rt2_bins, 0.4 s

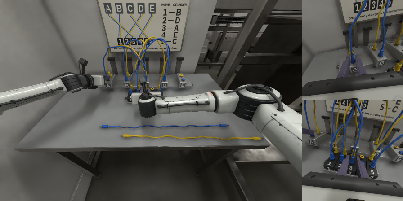R 625 34 75, 90 9 -42, 10 -100 0, 26. L 723 287 108, 90 -9 -42, -10 -100 1, 21. Base. Head 0 43. Camera 154 0 437, 73 0 -68, 0 -100 0

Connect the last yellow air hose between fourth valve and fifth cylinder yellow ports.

0 128 128 128 128 128 128 200 128 128 128 128 128 128 200 128 128 128 128 128
